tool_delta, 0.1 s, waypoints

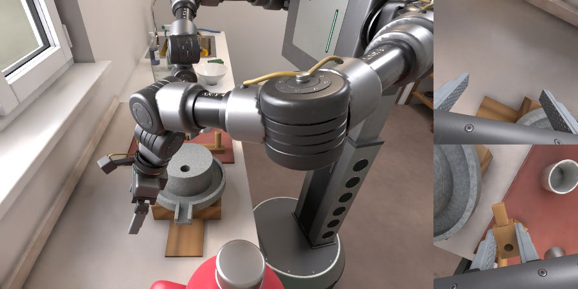R -96 528 734, 0 100 0, -70 0 72, 29. L -188 486 383, -39 92 -10, -23 0 97, 110. Base. Camera 659, 0 62 79, 100 0 0

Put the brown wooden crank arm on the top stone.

R502495497500500488471 L500500500500500500500 B500500500
